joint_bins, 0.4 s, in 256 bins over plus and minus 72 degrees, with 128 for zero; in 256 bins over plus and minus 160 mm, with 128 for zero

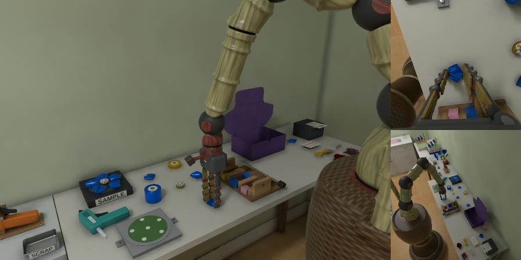R joints -28 23 39 100 -1 19 127, 455 220 21, 0 -1 -100, 99 -14 0, 39. Torso joints 251. Base. Camera -166 703 564, 78 -52 -35, -57 -82 -3

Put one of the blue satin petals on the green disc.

118 126 121 124 128 141 107 71 128 128 128 128
